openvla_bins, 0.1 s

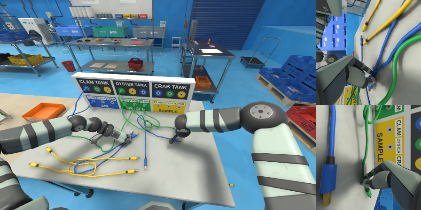R 155 150 669, 46 54 70, -29 -66 70, 0, tips 13 33 106, 13 46 106, 5 38 53, -8 36 47. L -175 198 612, 31 35 88, -84 -33 43, 2, tips 12 -27 105, 14 -47 106, 5 -36 62, -8 -34 55. Base. Head 7 41. Camera 1370, 0 -75 -66

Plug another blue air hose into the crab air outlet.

128 128 128 128 128 128 0 128 128 128 128 128 128 128 128 128 128 128 128 128 128 128 128 128 128 1 128 128 128 128 128 128 128 128 128 128 128 128 128 128 128 128 128
